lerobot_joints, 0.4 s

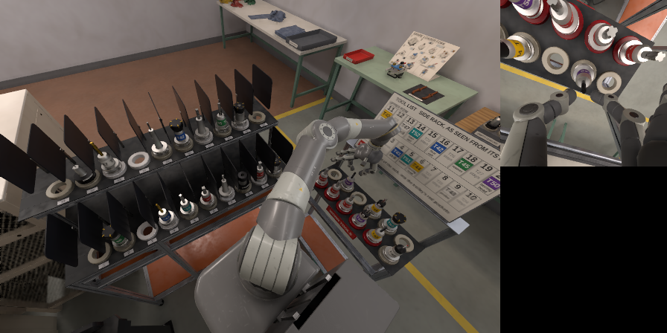R joints 61 85 -64 54 -85 -87 86, 122 -724 1006, 0 1 -100, 99 17 0, 23, tips 0 -24 175, 30 125 157, 0 22 178, -30 125 157. Torso joints 979. Base. Head -40 52. Camera -2 108 1841, 47 -40 -79, -64 -77 0
{"j1.pos": 60.8, "j2.pos": 84.7, "j3.pos": -64.5, "j4.pos": 53.5, "j5.pos": -84.8, "j6.pos": -87.3, "j7.pos": 85.8, "grip.pos": 15, "thumb_x.pos": 0.0, "thumb_y.pos": -24.3, "thumb_z.pos": 175.4, "index_x.pos": 30.3, "index_y.pos": 125.1, "index_z.pos": 156.6, "middle_x.pos": 0.0, "middle_y.pos": 21.9, "middle_z.pos": 177.6, "ring_x.pos": -30.3, "ring_y.pos": 125.0, "ring_z.pos": 156.6, "t1.pos": 979.1, "forward.pos": 0.0, "left.pos": 0.0, "turn_left.pos": 0.0, "pan.pos": -40.1, "tilt.pos": 52.0}

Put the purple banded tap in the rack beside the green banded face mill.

{"j1.pos": 61.6, "j2.pos": 89.6, "j3.pos": -65.2, "j4.pos": 50.9, "j5.pos": -82.0, "j6.pos": -84.7, "j7.pos": 85.2, "grip.pos": 15, "thumb_x.pos": 0.0, "thumb_y.pos": -24.3, "thumb_z.pos": 175.4, "index_x.pos": 30.3, "index_y.pos": 124.9, "index_z.pos": 156.7, "middle_x.pos": 0.0, "middle_y.pos": 22.5, "middle_z.pos": 177.4, "ring_x.pos": -30.3, "ring_y.pos": 125.4, "ring_z.pos": 156.9, "t1.pos": 979.9, "forward.pos": 0.0, "left.pos": 0.0, "turn_left.pos": 0.0, "pan.pos": -40.1, "tilt.pos": 52.0}
